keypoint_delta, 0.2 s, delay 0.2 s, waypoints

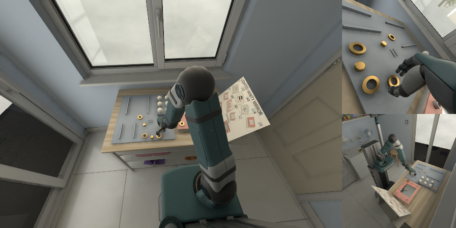R -66 733 448, 0 100 0, -48 0 88, 43, tips 15 18 124, 21 75 125, 4 76 125. Base. Head -5 52. Camera 1528, 0 79 62, 100 0 0

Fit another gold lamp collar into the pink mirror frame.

R499512499494501513508500491t500507500i500492500m500494500 B500500499
